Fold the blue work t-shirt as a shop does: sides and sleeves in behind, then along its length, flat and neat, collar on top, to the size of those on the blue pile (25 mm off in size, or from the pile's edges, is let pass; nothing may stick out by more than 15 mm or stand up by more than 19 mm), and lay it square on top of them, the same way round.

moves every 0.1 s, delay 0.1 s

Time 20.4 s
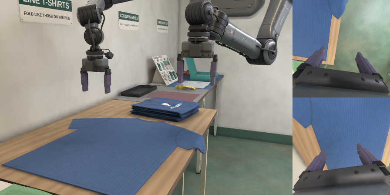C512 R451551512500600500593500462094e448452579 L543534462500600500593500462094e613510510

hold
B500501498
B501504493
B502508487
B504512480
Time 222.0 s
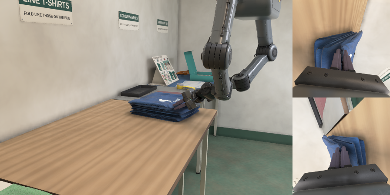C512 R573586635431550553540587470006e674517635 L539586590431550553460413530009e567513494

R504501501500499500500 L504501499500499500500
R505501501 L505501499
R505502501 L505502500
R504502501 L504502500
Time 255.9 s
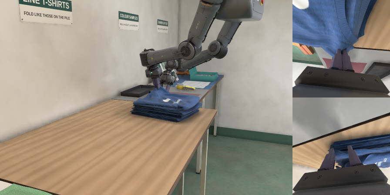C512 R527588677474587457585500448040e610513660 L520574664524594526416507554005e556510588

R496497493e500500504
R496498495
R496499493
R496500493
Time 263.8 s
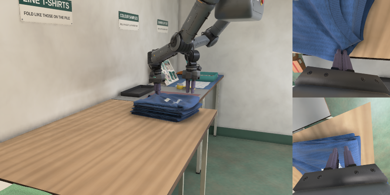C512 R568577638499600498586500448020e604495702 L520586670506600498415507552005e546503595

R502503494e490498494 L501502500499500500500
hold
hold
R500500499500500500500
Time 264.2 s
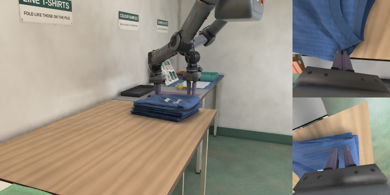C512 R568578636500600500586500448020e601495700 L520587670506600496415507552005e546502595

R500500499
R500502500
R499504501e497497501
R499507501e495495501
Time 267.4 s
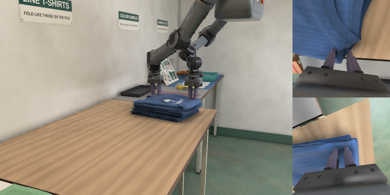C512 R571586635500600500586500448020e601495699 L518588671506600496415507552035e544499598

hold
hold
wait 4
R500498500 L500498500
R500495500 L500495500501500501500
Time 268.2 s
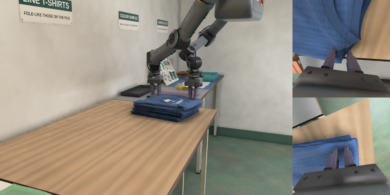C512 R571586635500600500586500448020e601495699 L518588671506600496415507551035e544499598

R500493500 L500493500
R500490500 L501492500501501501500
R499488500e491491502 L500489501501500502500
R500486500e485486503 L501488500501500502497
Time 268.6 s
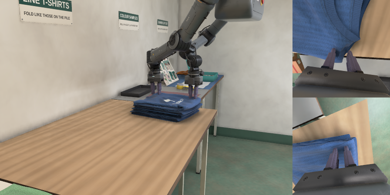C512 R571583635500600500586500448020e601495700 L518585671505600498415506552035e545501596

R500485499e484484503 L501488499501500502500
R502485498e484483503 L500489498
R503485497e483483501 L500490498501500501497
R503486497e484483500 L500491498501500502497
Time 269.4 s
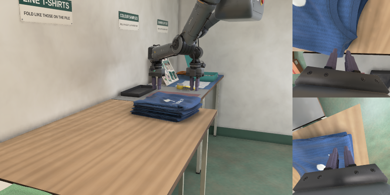C512 R572571633500600500586500448020e588481702 L518576670500600500414500552026e549506591

hold
L500500500500500500497
hold
L500500500500500500497
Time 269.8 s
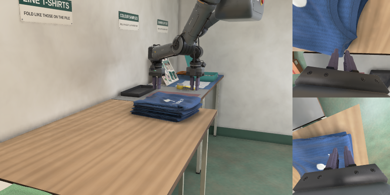C512 R572571633500600500586500448020e588481702 L518576670500600500414500552020e549506591

hold
R500500499 L500500500500500500497
hold
L500500500500500500497
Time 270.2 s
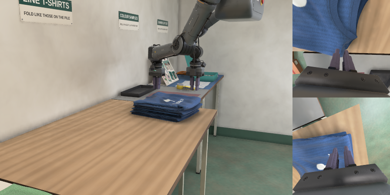C512 R572571633500600500586500448020e588481702 L518576670500600500414500552014e549506591

hold
L500500500500500500497
hold
L500500500500500500497
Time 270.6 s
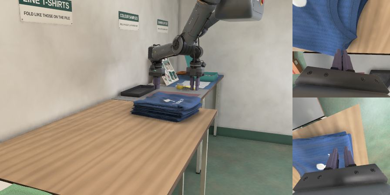C512 R572571633500600500586500448020e588481701 L518576670500600500414500552007e549506591

hold
L501501500
R501502501 L501502501
R502505502e498497501 L502504501
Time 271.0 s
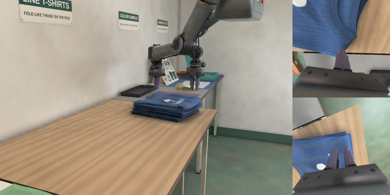C512 R572571633500600500586500448020e588481702 L518576670500600500414500552000e549506591

R503508503e499497501 L503505502
R504510503 L503507502
R505512503 L503508503
R504513502 L503509502
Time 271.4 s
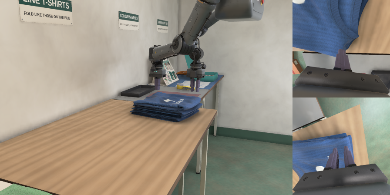C512 R574575634500600500586500448020e589482702 L520579671500600500414500552000e548505592

R502514502 L502509502
R502515501 L501511501
R502515500 L500511501
R501514500 L500510500
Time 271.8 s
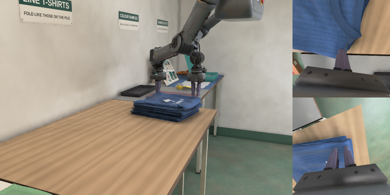C512 R575581635500600500586500448020e591484702 L520583672500600500414500552000e547504593

R500512500 L499509500
R501511500 L499508500
R500510500 L499507500
R500507500 L500506500
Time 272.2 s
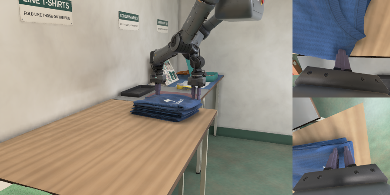C512 R575586635500600500586500448020e592486701 L520587672500600500414500552000e546503593

R500504500
R500503500 L500503500
hold
hold
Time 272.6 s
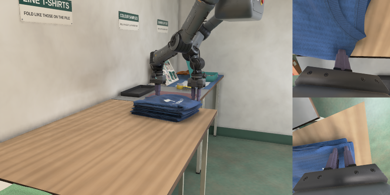C512 R575588634500600500586500448020e592487701 L520588672500600500414500552000e546502594

hold
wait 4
R500499500 L500498499
R500495500 L500492499
R500492500 L500487498
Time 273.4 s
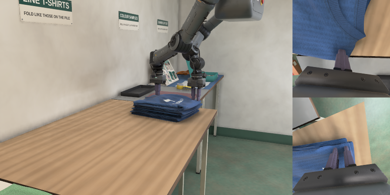C512 R575587635500600500586500448020e592487701 L520586672500600500414500552000e546503594

R500488500 L499484498
R500486500e495493502 L498484497
R499486501e494492502 L497484495
R498487502 L496486490
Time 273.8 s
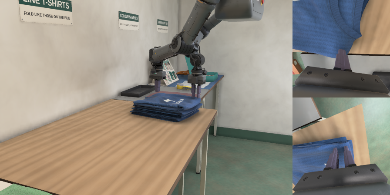C512 R575581635500600500586500448020e591484702 L519579670500600500414500552000e548506591

R496488504 L494487486
R494490506 L492490483
R493491506 L491492483
R494492506 L492495484
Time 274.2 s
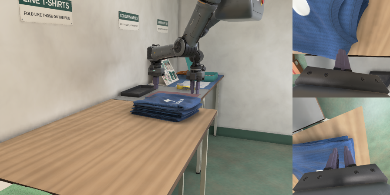C512 R573576637500600500585500448020e590481704 L516574663500600500414500552000e551509587

R495495505 L494498487
R497498503 L497499493
hold
hold
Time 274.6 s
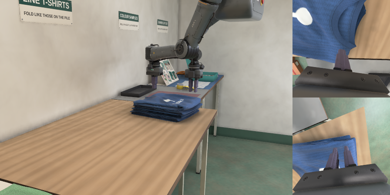C512 R571575638500600500586500448020e590480705 L514573660500600500414500552000e552510585

hold
R496500503500500500504 L498500497
R491501507500500500512 L496499494
R487502509 L495498492
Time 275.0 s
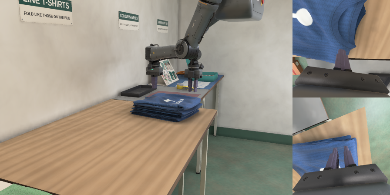C512 R570575639500600500586500448021e590479705 L514573659500600500414500552000e552510585

R486502510500500500515 L495497491500500500507
R485503512 L494496489
R485505512500500500508 L493496487
R486507510 L493497486
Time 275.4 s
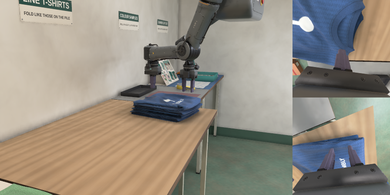C512 R564576644500600500585500448049e590478707 L511572655500600500414500552004e553511583

R488509509 L493496484500500500504
R490512507 L492496483
R492514505 L492497482500500500503
R496514503 L491496481
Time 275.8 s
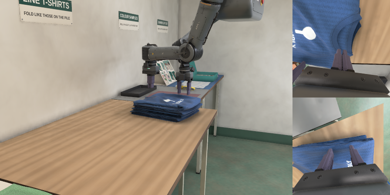C512 R558581648500600500586500448050e590479706 L507570646500600500414500552008e557513580

R499513501e499503496 L491497480
R500511500 L492497481
R499509500 L491497480499500500507
R500507500 L492498480
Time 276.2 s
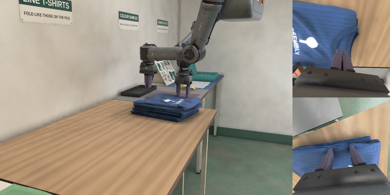C512 R558586648500600500586500448050e590480705 L503568637500600500414500552015e560515579

R501506500 L492498480500500500504
L493499480
R500501500 L494499480500500500504
R500497500 L494499482
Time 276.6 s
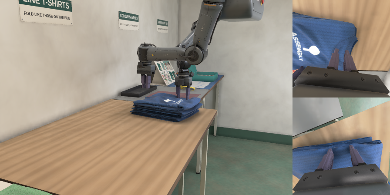C512 R558587648500600500586500448050e590481704 L500568629500600500414500552023e563516577

R500493500 L494499483500500500503
R500490500 L495499484
R500488500500500500497 L496499485
R500489501 L496499487
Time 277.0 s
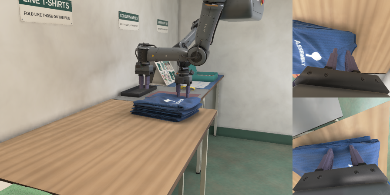C512 R558583648500600500586500448050e590479706 L498567621500600501414500552026e566516577

R498490502 L496500489499500500504
R493491504 L497500491
R489492507 L498500492
R484493511 L499500496
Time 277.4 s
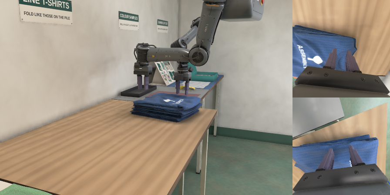C512 R555579650500600500586500448047e589477707 L497567617500600500414500552030e566516576

R480494514500500500496 L500500499
R479497514
R481500514
R481502514e494494498
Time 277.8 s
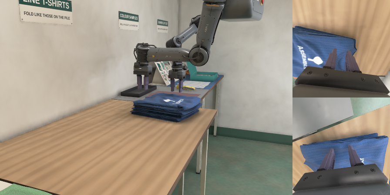C512 R547578656500600500586500448043e587474707 L497567617500600500414500552030e566516576

R480504514500500500497e493495496
R482506512e494498495
R487508509
R493509505
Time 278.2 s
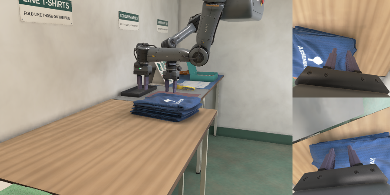C512 R539580661500600500586499448040e585473706 L497567617500600500414500552030e566516576

R497510502
R500511500
R500512500
R500511500
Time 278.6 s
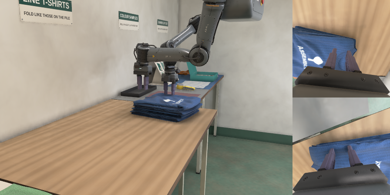C512 R538585662500600500586499448040e585476703 L497567617500600500414500552030e566516576

R500509500
R500506500
R500502500
R500496500
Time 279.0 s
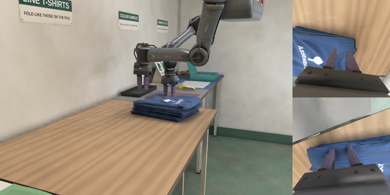C512 R538588662500600500586499448040e585477702 L497567617500600500414500552030e566516576

R500490500
R500484500
R501479500
R502476499
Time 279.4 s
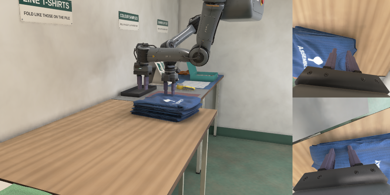C512 R538581662500600500586500448040e585474705 L497567617500600500414500552030e566517576

R503476498
R505477496
R506479495e499488507
R506483495 Le501501496
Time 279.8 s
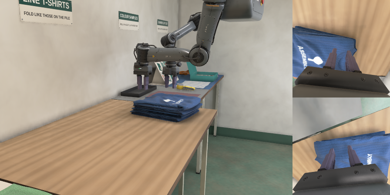C512 R540571660500600500586500448040e585469709 L497567617500600500414500552030e566517576

R505487496
R504494497
R501498499
hold
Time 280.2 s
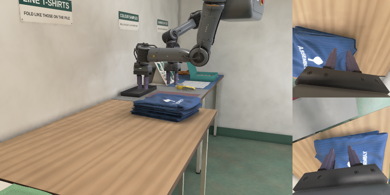C512 R542567659500600500586500448040e585467710 L497567617500600500414500552030e567517575

hold
L501504501
L503508502
L505511502
L505513504
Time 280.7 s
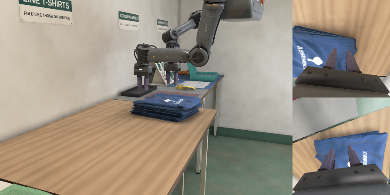C512 R542567659500600500586500448040e585467710 L497569617500600500414500552030e566517574

L504516505
L503518504
L503519502
L502519502
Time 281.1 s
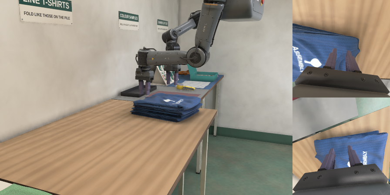C512 R542567659500600500586500448040e585467710 L499577619500600499414500552030e561518566

L501517501
L500515501501500500500
L500513501
L500510500
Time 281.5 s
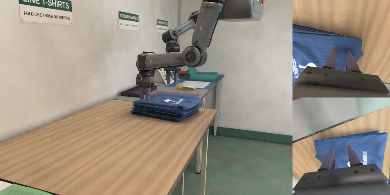C512 R542567659500600500586500448040e585467710 L500584620500600500414500552030e558518561

L499505500
L499501501
L498500501
L497500501
